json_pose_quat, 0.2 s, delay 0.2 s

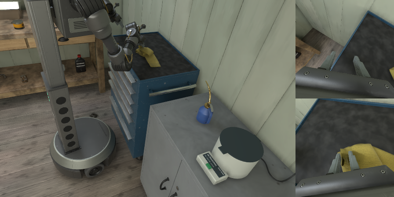R 540 17 645, 57 24 -79, 40 -91 1, 24. L 499 302 699, 57 13 -81, 21 -98 -1, 56. Base. Camera -245 -1199 1343, 46 61 -64, 84 -53 9
{"right": {"position": [0.540, 0.017, 0.645], "rotation": [0.065, -0.925, -0.196, -0.320], "gripper": 0.024}, "left": {"position": [0.499, 0.302, 0.699], "rotation": [0.035, -0.946, -0.100, -0.307], "gripper": 0.056}, "base": [0.000, 0.000, 0.000]}

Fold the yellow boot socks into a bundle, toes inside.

{"right": {"position": [0.532, 0.026, 0.675], "rotation": [0.064, -0.928, -0.182, -0.319], "gripper": 0.029}}
